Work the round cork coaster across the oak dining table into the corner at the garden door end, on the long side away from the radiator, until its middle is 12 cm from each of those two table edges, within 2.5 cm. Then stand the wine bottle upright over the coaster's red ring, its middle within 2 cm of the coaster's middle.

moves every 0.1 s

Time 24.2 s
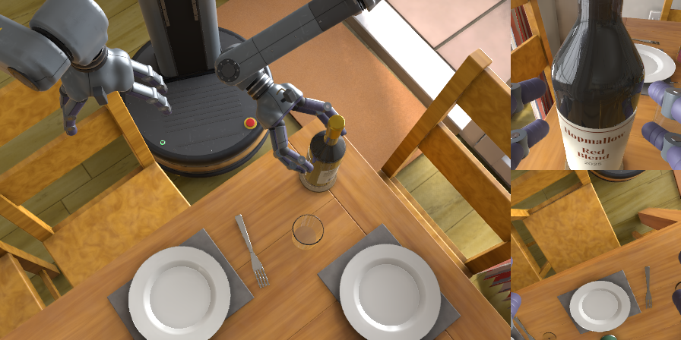C571 R439724355500600500597500524152t522413676i522587676m478587676r478413676e345677401 L539784359570536438434500425102t522562676i522441676m478440676r478560676e577702432

L485494513506500507500
L482493515508500509500t500501500r500502500
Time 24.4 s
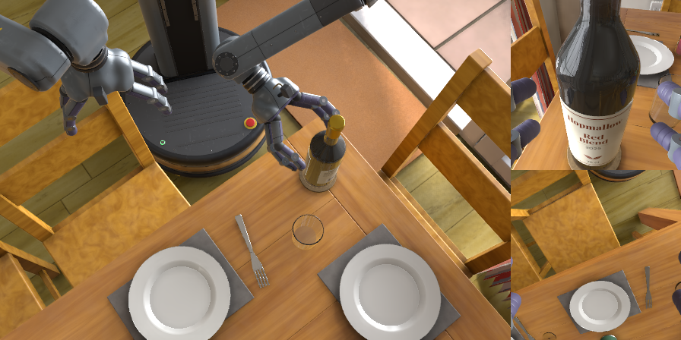C571 R439724355500600500597500524152t522413676i522587676m478587676r478413676e345677401 L535782362568542440434500425114t522567676i522434676m478434676r478566676e578701433

L481493516510500511500
L482493517511500512500
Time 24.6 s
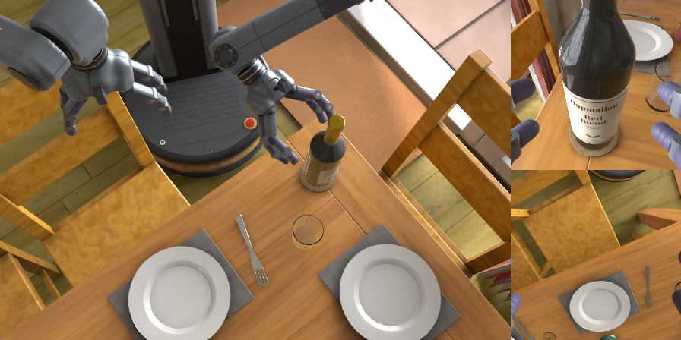C571 R439724355500600500597500524152t522413676i522587676m478587676r478413676e345677401 L531781366564552443434500425114t522567676i522434676m478433676r478567676e579701435

L483493516511500512500
L485493513509500510500
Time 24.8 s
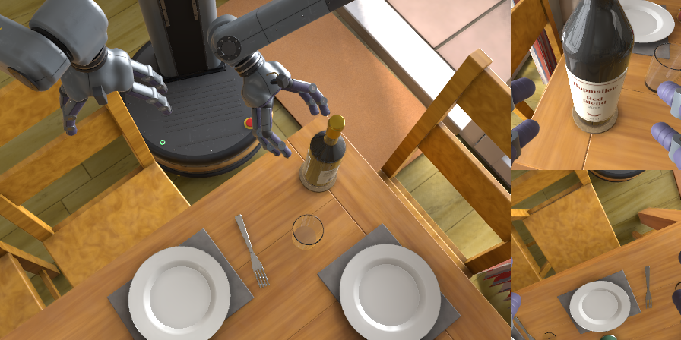C571 R439724355500600500597500524152t522413676i522587676m478587676r478413676e345677401 L527780370559562448434500425114t522567676i522434676m478433676r478567676e581701438

L488495510507500508500
L492497506505500506500
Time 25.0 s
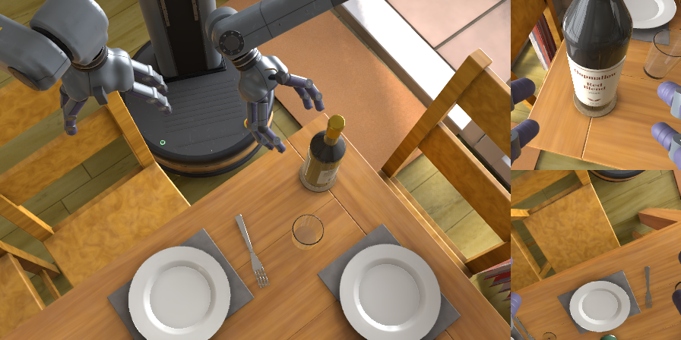C571 R439724355500600500597500524152t522413676i522587676m478587676r478413676e345677401 L524779372555568451434500425114t522567676i522434676m478433676r478567676e582701440

L496498504503499504500
L498499502
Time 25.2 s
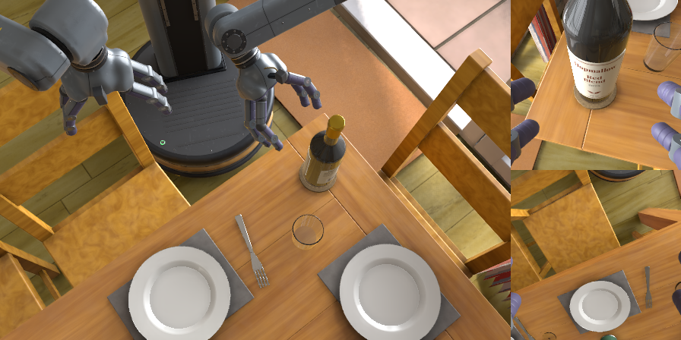C571 R439724355500600500597500524152t522413676i522587676m478587676r478413676e345677401 L523779373553571453434500425114t522567676i522434676m478433676r478567676e583701441

hold
hold
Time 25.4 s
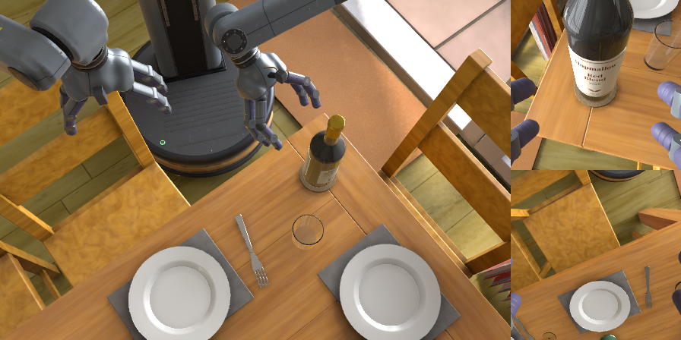C571 R439724355500600500597500524152t522413676i522587676m478587676r478413676e345677401 L523779373553571454434500425114t522567676i522434676m478433676r478567676e583701441

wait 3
L501501500
hold
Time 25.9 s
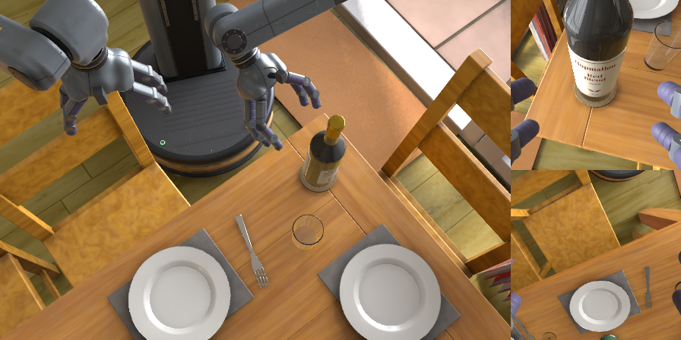C571 R439724355500600500597500524152t522413676i522587676m478587676r478413676e345677401 L523779373553571454434500425114t522567676i522434676m478433676r478567676e583701441

hold
L500500500
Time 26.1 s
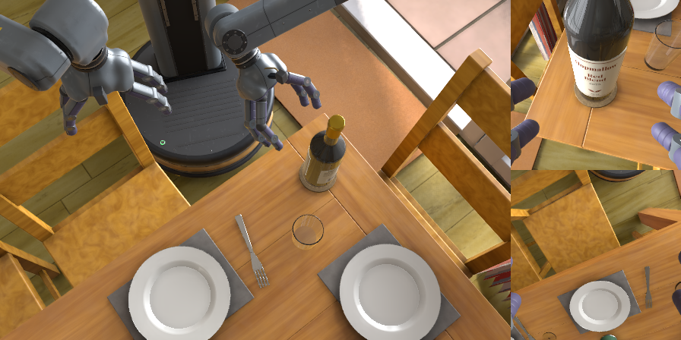C571 R439724355500600500597500524152t522413676i522587676m478587676r478413676e345677401 L523779373553571454434500425114t522567676i522434676m478433676r478567676e583701441

hold
hold
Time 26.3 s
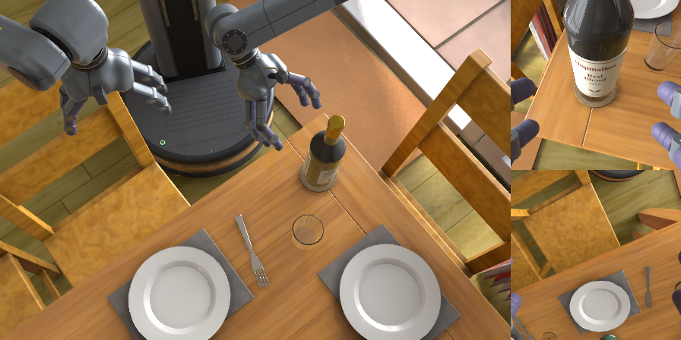C571 R439724355500600500597500524152t522413676i522587676m478587676r478413676e345677401 L523779373553571454434500425114t522567676i522434676m478433676r478567676e583701441

hold
hold
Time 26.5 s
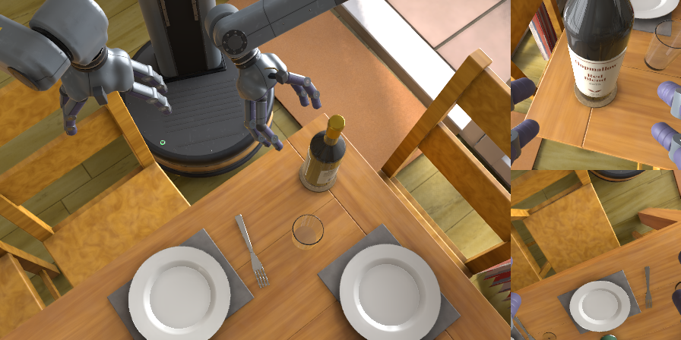C571 R439724355500600500597500524152t522413676i522587676m478587676r478413676e345677401 L523779373553571454434500425114t522567676i522434676m478433676r478567676e583701441

hold
hold
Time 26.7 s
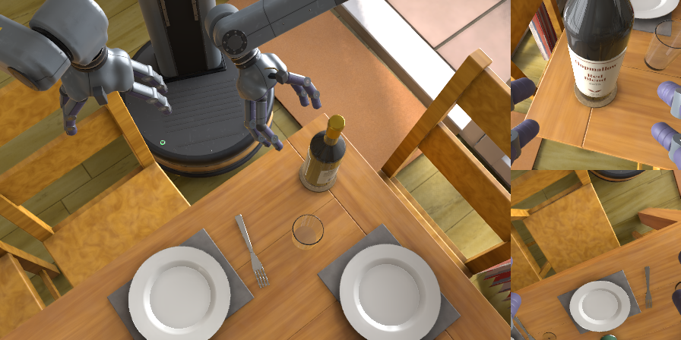C571 R439724355500600500597500524152t522413676i522587676m478587676r478413676e345677401 L523779373553571454434500425114t522567676i522434676m478433676r478567676e583701441

done
